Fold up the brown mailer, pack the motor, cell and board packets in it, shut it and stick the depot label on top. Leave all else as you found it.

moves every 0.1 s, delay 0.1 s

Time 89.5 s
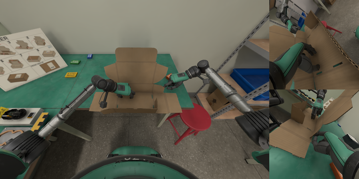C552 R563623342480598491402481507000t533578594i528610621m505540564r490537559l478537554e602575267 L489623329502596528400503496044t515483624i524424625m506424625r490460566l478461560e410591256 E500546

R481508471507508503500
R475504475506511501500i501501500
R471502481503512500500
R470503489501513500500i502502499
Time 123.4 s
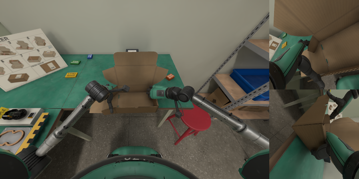C552 R532622334500578562400500501006t513537623i521557624m504557624r488560621l473559609e612578244 L469615317502599490519490402096t516535608i523372610m504370608r488369605l469375583e414597245 E500546

hold
Rt503506499
hold
hold
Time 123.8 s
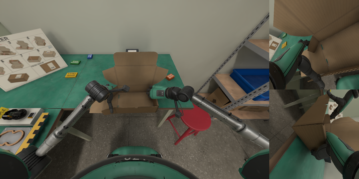C552 R532622334501579561400500501006t513536623i521557624m504557624r488560621l473560609e611578244 L469615317502599490519490402096t516535608i523372610m504370608r488369605l469375583e414597245 E500546

R501511501t503507498
R502513500i500498499m500496499
R502515499499499499500
R502517499
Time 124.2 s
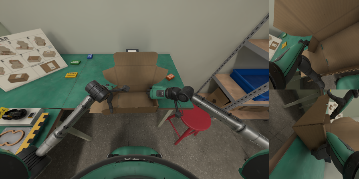C552 R532622334501579561400500501006t512536623i521557624m504557625r488560621l473560609e611578244 L469615317502599490519490402096t516535608i523372610m504370608r488369605l469375583e414597245 E500546

hold
hold
Rm500497499
hold
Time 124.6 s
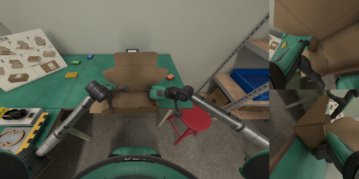C552 R532623333501580560400500501006t511536623i521557624m504557625r488560621l473560609e611578245 L469615317502599490519490402096t516535608i523372610m504370608r488369605l469375583e414597245 E500546

hold
hold
R503513500t503505499i500499500m500498499 L499499501499501501500
R503510500t501502500m500499500 L496494501499501500500
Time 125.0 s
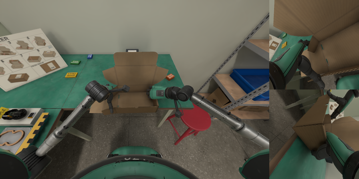C552 R532623333501581559400500501006t511536623i521557624m504557625r488560621l473560609e611578245 L469615317502599490519490402096t516535608i523372610m504370608r488369605l469375583e414597245 E500546

R503508500501500500500t500499500i500501500m500501500r500501500 L492490502500501500500
R503505500t500499500i500501500m500501500r500502500l500502500 L489487502500502500500i501502502
R503503500t500498500i500502500m500502500r500503500l500503500 L487486502500504500500i501502502
R503501500t500497500i500502500m500502500r500503500l500503500 L487489502501505500500
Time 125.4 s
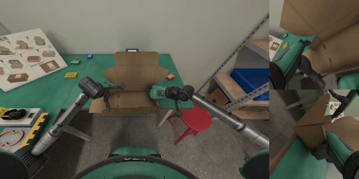C552 R532623332501581558400500501009t511535623i521558624m504559625r488561621l473561609e611578244 L465610317502599489516489402096t518534609i524373611m504370608r488369605l469375583e412596245 E500546

Rt501493500i500506500m500507499r500506500l500507500 Li500501501
Rt502487501i500514501m500516500r500510501l499513500 L498499500
Rt503487501i500515501m500514500r500511501l499515500
R500500500500500500500t503490501i500510501m500510500r500509500l500510500
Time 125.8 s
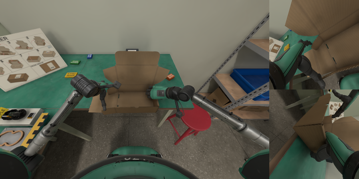C552 R533622332501581559400500501030t512525624i521569625m504571625r488570621l472571609e612578244 L462608317501599490513490401096t518534609i524375612m504370608r488369605l469375583e409594244 E500546

R500500500m500503500r500505500
hold
Ri500501500
hold
L500499500
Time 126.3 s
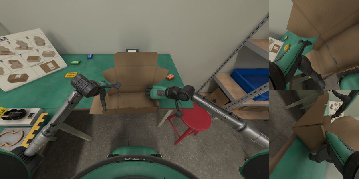C552 R533622332501581559400501502043t515518624i521576625m504576625r488577622l472578609e612578244 L462608317501599490513490401096t518534609i524375612m504370608r488369605l469375583e409594244 E500546

R500494499499499500500 L494495501501508499500
R500486498498499501500 L485489503502520497500
R499483498495499501500 L480487504503527497500
R498484497493500501500 L481488504503528497500
